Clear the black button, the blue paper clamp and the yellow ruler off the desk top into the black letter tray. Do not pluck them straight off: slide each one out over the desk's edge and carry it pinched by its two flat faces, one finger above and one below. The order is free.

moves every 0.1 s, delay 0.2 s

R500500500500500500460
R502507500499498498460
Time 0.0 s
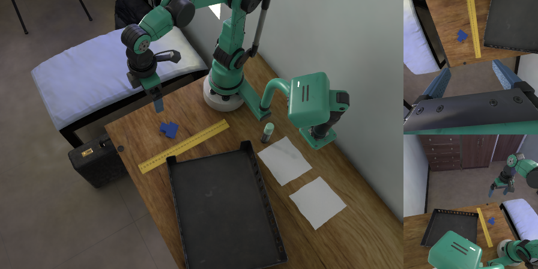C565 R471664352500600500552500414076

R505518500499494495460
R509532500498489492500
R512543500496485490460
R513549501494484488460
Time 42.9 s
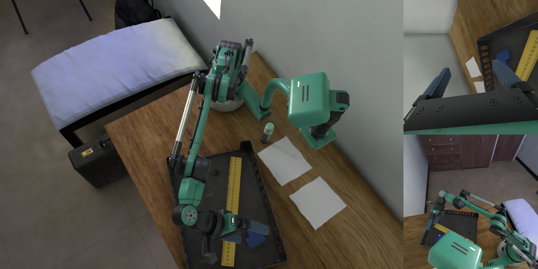C565 R530696279579560489439579488076

hold
hold
hold
hold
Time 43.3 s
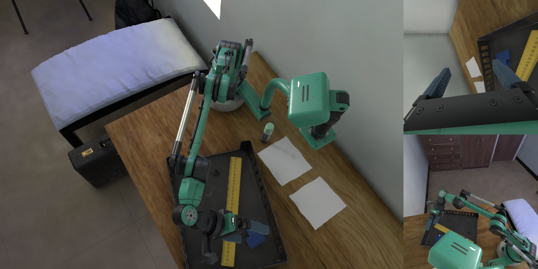C565 R530696279580560489439579488076

hold
hold
hold
hold
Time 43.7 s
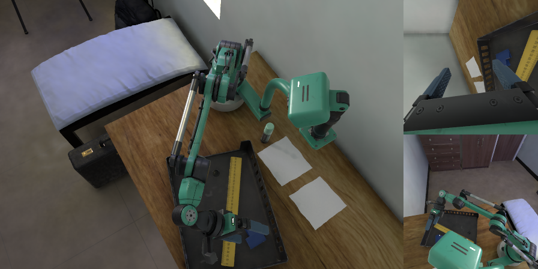C565 R530696279580560489439579488076

done
